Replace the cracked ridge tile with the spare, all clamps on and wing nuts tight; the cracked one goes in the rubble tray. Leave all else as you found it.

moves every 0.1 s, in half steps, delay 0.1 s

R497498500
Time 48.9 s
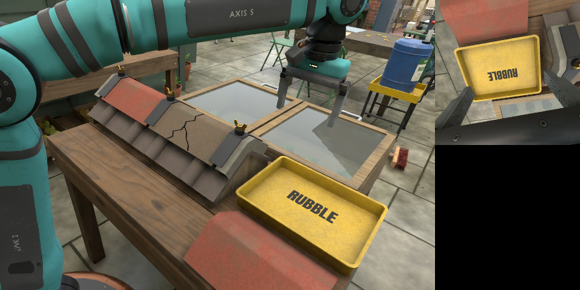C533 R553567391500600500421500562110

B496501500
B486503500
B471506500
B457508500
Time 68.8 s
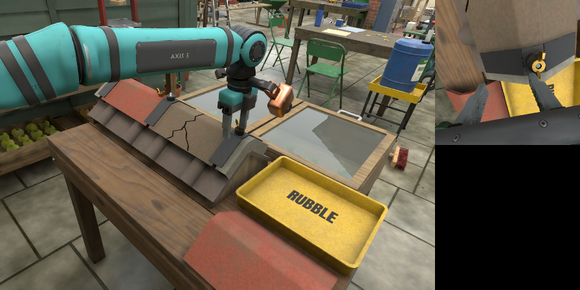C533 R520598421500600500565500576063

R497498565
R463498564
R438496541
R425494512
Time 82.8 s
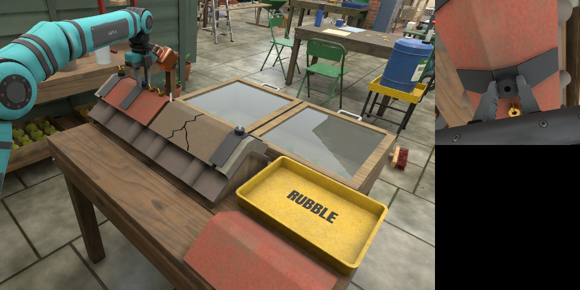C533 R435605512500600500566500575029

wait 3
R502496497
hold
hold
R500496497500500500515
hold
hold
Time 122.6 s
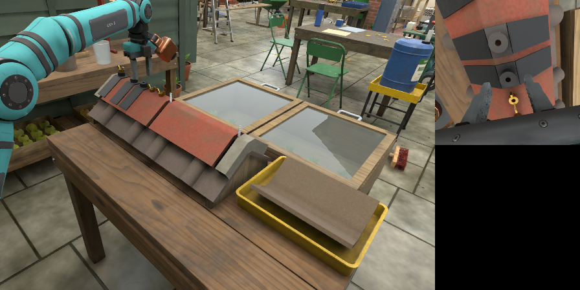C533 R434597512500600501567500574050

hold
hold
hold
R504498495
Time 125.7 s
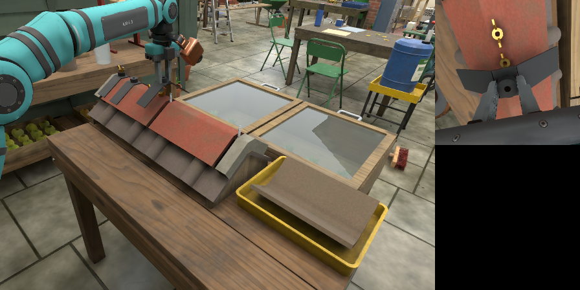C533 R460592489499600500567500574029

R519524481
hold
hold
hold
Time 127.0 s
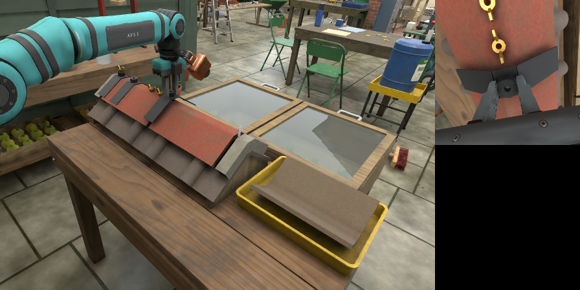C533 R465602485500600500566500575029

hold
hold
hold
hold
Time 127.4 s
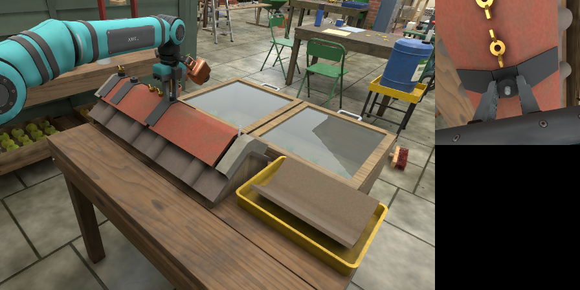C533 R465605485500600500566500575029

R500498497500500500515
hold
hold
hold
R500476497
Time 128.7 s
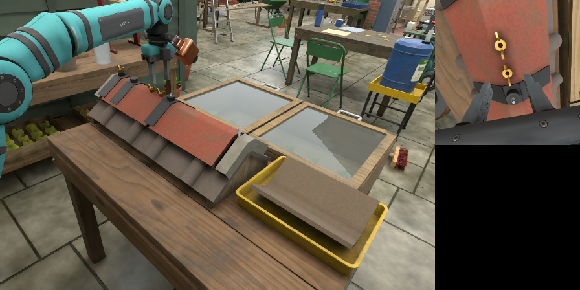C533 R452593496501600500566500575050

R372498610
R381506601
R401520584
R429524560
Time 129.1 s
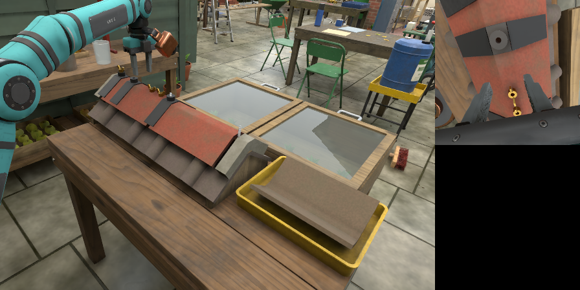C533 R433593514501600500566500575050

R459518532
hold
hold
hold
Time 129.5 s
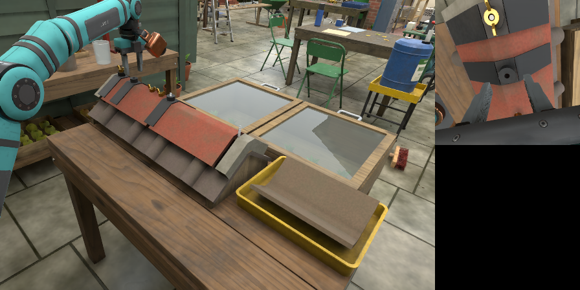C533 R424596522501600500566500575050

hold
hold
R501530498
R500556500
R498560499
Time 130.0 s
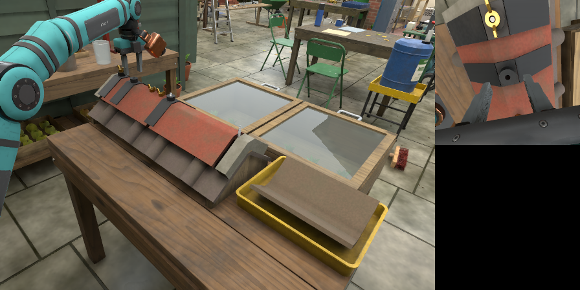C533 R423597522500600500566500575050

R498540499502500501492
hold
hold
hold
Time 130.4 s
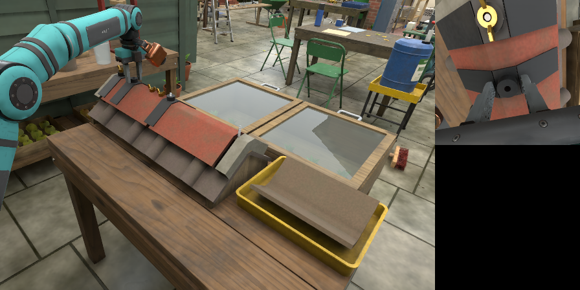C533 R423605522500600500566500575042

R500498497500500500460
R500496497500500500460
R501496496500500500490
R501496496500500500490
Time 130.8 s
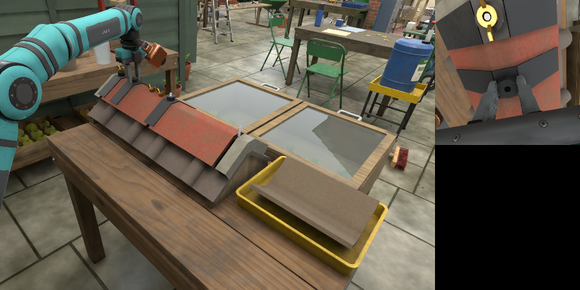C533 R423605522500600500566500575029

R501490496500500500490
R501454498
R505418494
R531408471
R563424442
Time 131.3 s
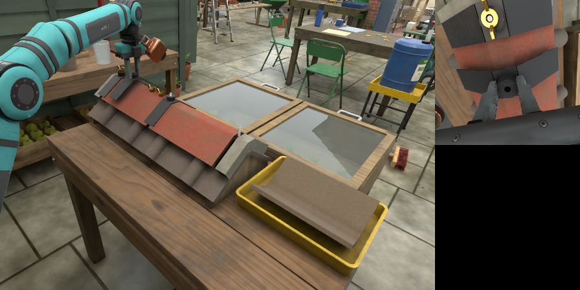C533 R423599522500600500566500575029

R599454409
R623474387
R636488376
R639494371
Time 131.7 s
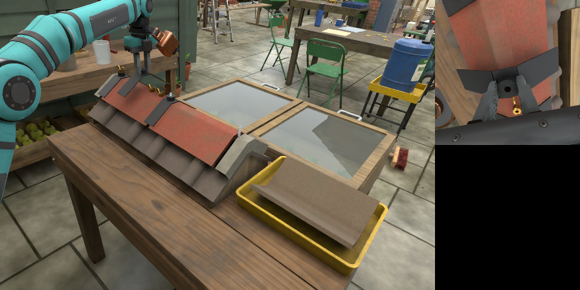C533 R438591509499600500566500575029

R642496371
R642496371
R643496369
R643496369
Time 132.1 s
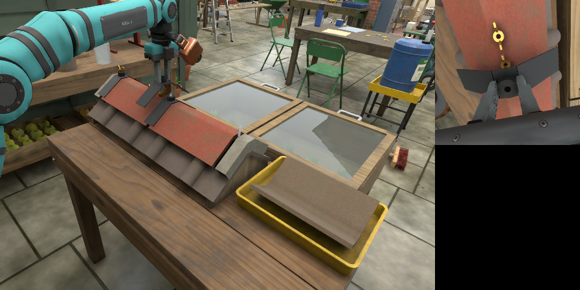C533 R460591489499600501566500575029

R643496369
R643498369
R640496370
R642498371
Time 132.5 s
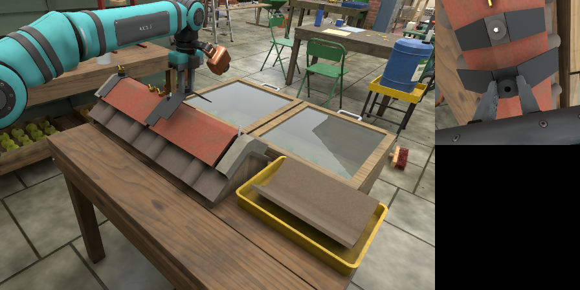C533 R483591469499600501566500575029

R642496371
R642498371
R642496371
R637500375
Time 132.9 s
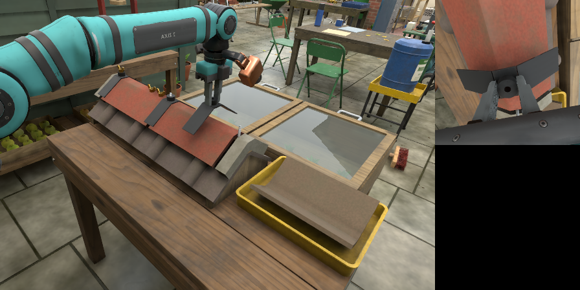C533 R505591449499600501566500575029

R611518396
R580538425
R544538458
hold
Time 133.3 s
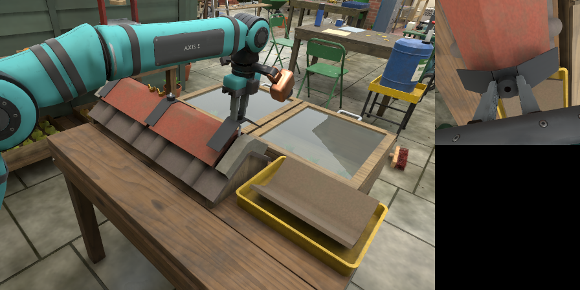C533 R522595434499600501566500575029

hold
hold
R498498499
hold
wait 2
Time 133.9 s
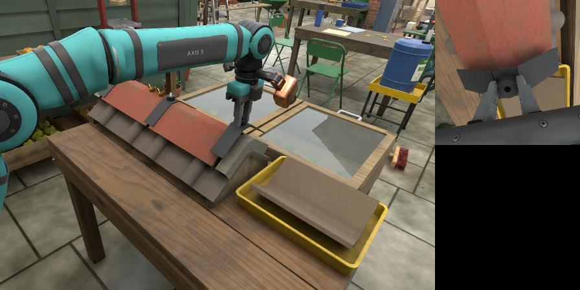C533 R524597432500600500566500575029

R494496501
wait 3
R497496500
hold
hold
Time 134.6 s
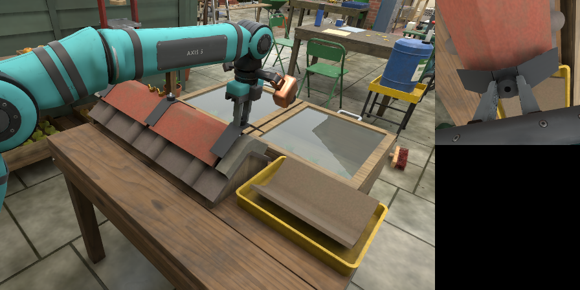C533 R524597433500600500566500575029

R497504500
R497510500
R497516500
R497518500
R496530499
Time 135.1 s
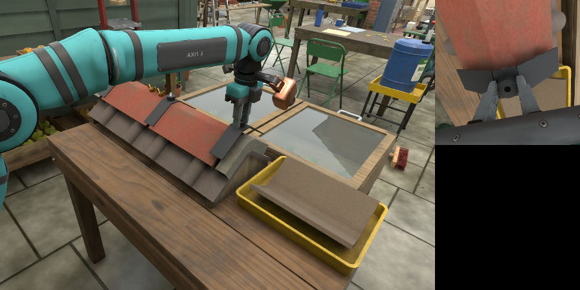C533 R524599433500600500566500575029

R496542499
R497538498
hold
R498506499
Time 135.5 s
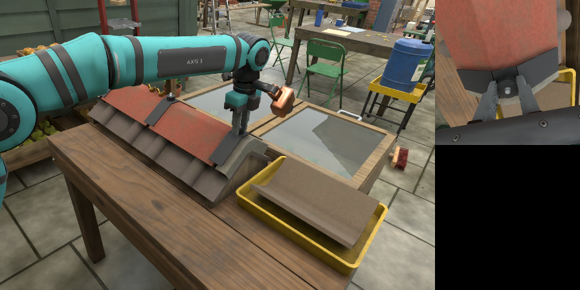C533 R524605433500600500566500575029

hold
hold
R497498500500500500515
hold
hold
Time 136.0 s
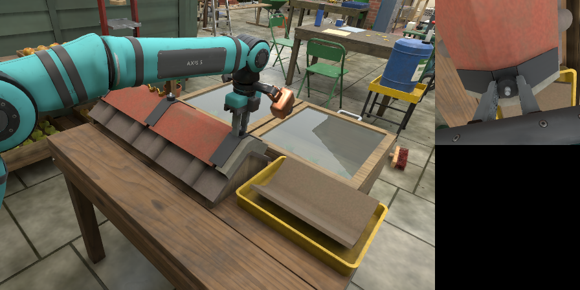C533 R524605433500600500566500575030

hold
R498474499
R497434500
R477414518
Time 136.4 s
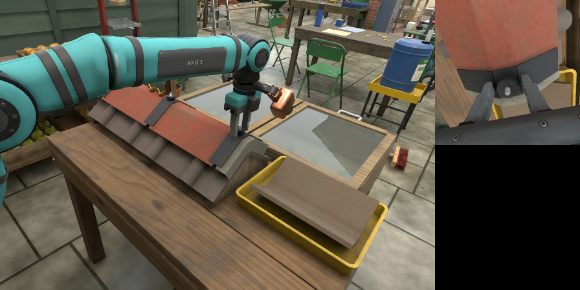C533 R524604433500600500566500575044

R443422547
R406450580
R377474606
R362486620
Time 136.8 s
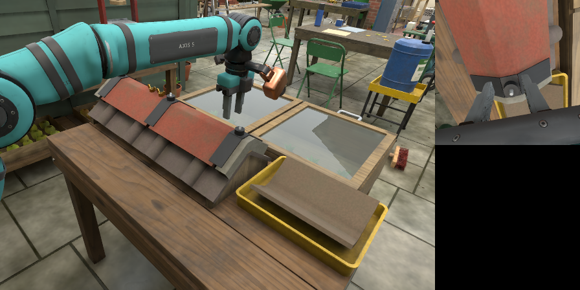C533 R515594440500600500566500575044

R356492625
R355496627
R355498627
R355498627
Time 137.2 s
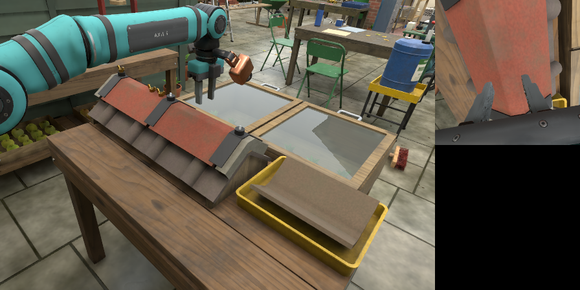C533 R493593460500600500566500575044

R355498627
R353498626
R355500627
R370510613
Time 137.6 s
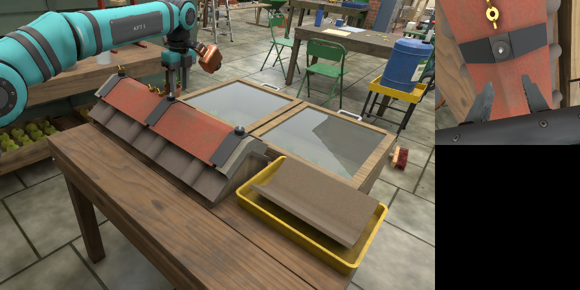C533 R471592480500600500566500575044

R399532587
R435540554
R467532525
R487514508
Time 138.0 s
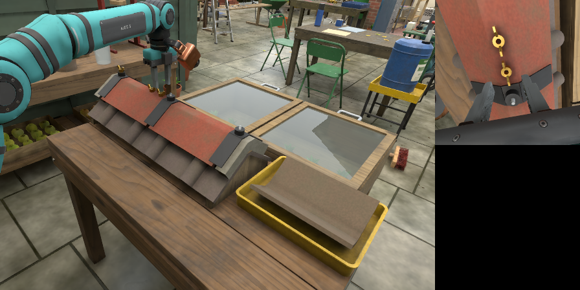C533 R455597493500600500566500575044

hold
hold
hold
hold
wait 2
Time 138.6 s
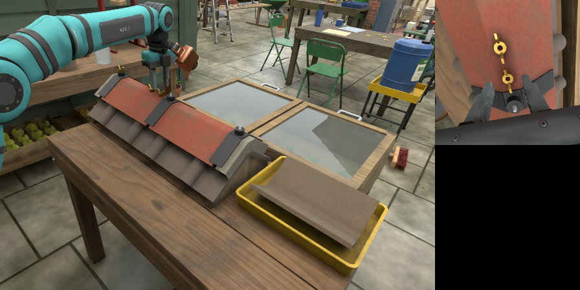C533 R454598494500600500566500575044

R504496495
hold
hold
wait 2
R501526496500496500500
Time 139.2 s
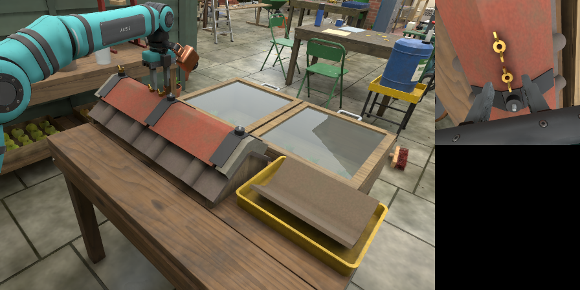C533 R455598494500600500566500575044

R501550496500494500500
R501554496500494500500
R500538497
R500516497
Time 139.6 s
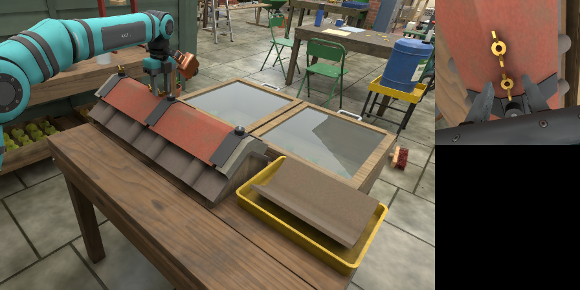C533 R455605494500600500564500577044

hold
hold
R501498498501500498488
hold
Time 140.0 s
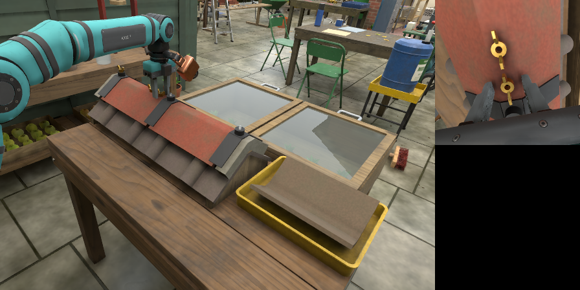C533 R455607494500600500564500577043

R500496497
hold
R500496497500500500468
hold
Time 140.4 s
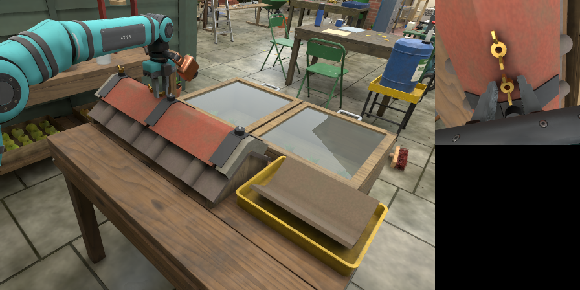C533 R455606494500600500564499577021

hold
hold
R501490496
R501458496
R505422494
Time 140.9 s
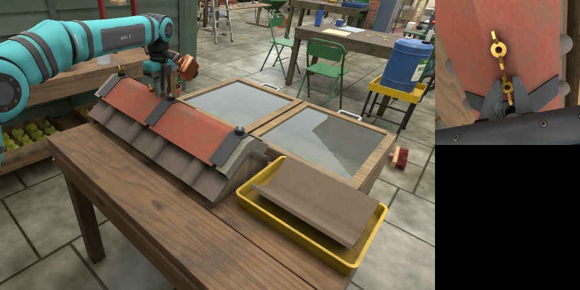C533 R455606494500600500564500577017

R525408476500502500500
R549424454500504500500
R560470442499506502500
R559508444
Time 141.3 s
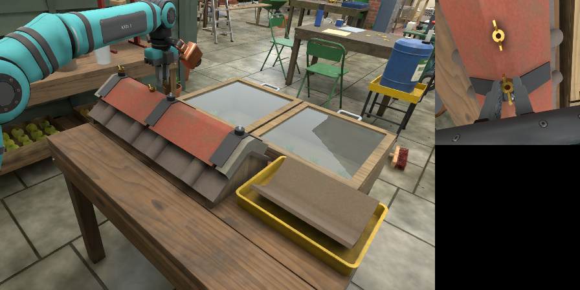C533 R459594490500600500565499576017

R538526461500504500500
hold
hold
hold
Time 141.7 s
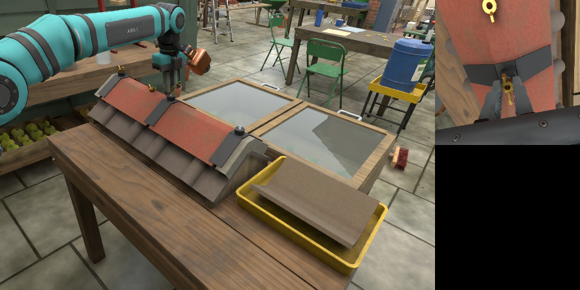C533 R465597485500600500567500575017

hold
R501502498
R501508498
R501514498
R500516497
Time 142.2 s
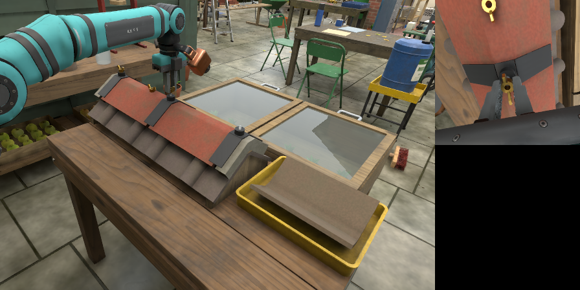C533 R465598485500600500567500575017

R500512497
hold
hold
hold
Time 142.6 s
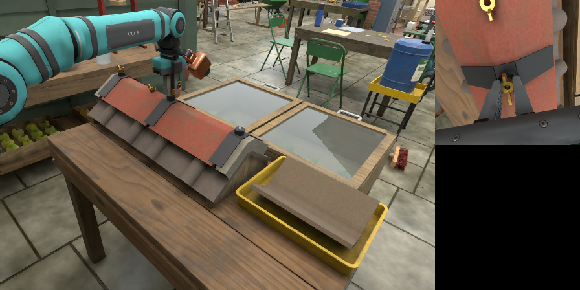C533 R465600485500600500567500575017

R500498497500500500540
R500498497500500500540
R500498497500500500540
R500498497500500500523
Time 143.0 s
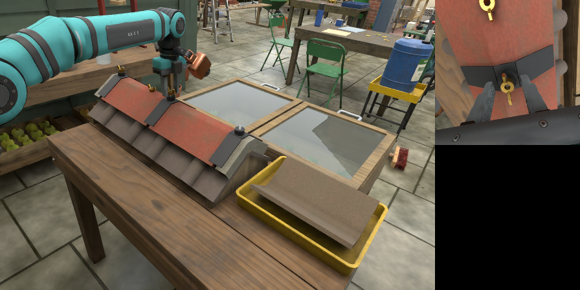C533 R465600485500600500567500575052

hold
hold
R498490486
R495480466500498500500
R495474446
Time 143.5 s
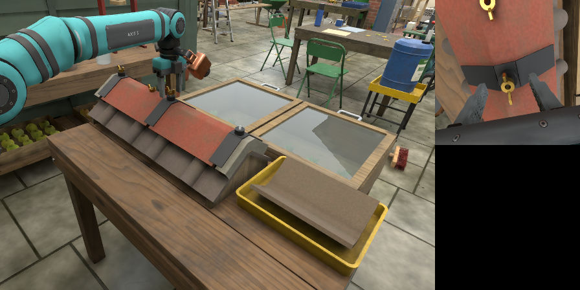C533 R465600484500600500567500575064

R499476434
R493486435
R471492444
R449498468
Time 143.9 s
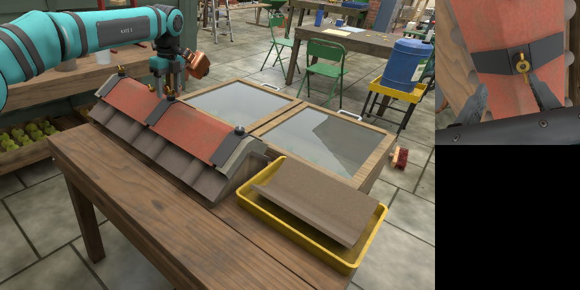C533 R464597475500600500566500575064

R431496496
R436498530
R453498557
R486500567
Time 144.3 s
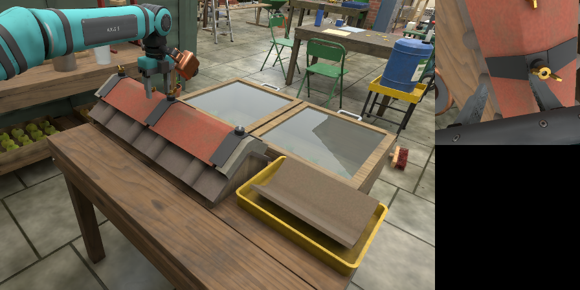C533 R455597474500600500566500575064

R522500561
R552500533
R570498499
R565498466
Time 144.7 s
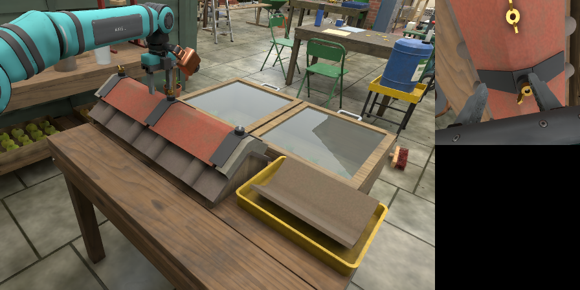C533 R458598483500600499566500575064

R546496437
R513496428
R477496436
R448496462
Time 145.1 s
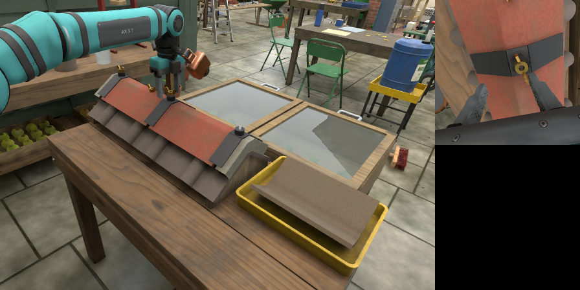C533 R464598475500600500566500575064

R431498496
R436498530
R453498557
R487498565
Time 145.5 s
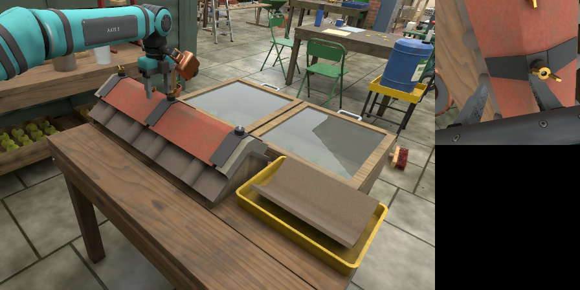C533 R455597475501600500566500575064

R522500558
R551500532
R569498501
R565498466
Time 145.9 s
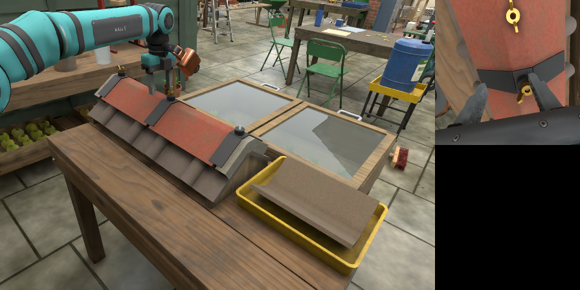C533 R458598483500600500566500575064

R548496438
R515496429
R476496435
R447498461
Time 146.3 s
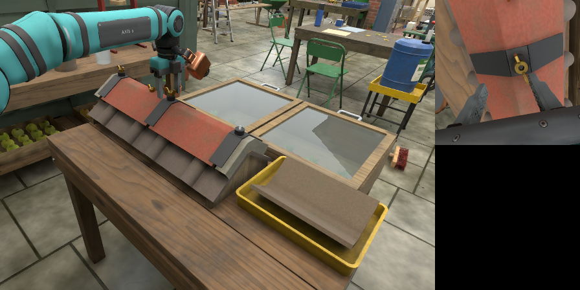C533 R464598475500600500566500575064

R429498495
R436498530
R455498558
R487500565
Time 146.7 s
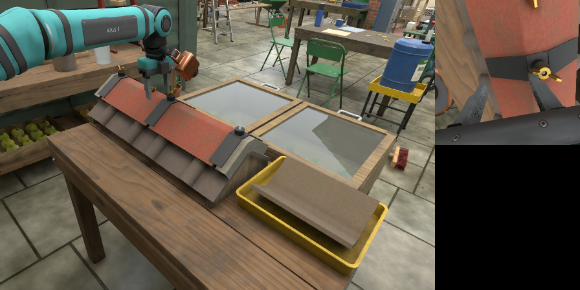C533 R455598474500600500566500575064

R522500558
R551500532
R569498501
R565498466
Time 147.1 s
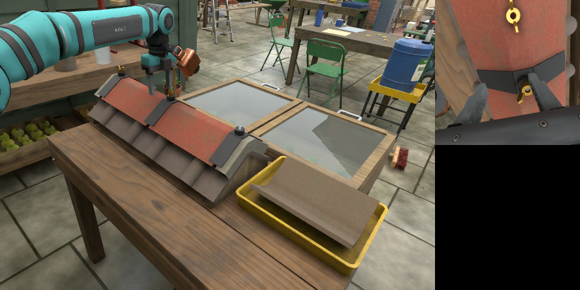C533 R458598483500600500566500575064

R547496440
R513496428
R477496436
R448498462
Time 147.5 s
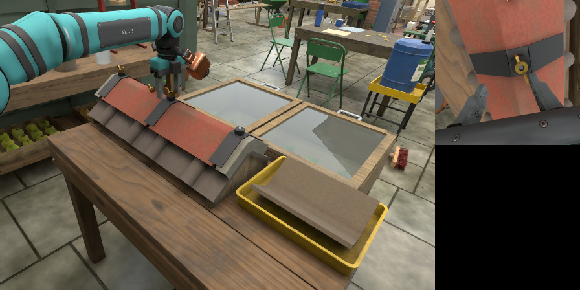C533 R464598475500600500566500575064

R431498496
R434498529
R453498557
R487498565
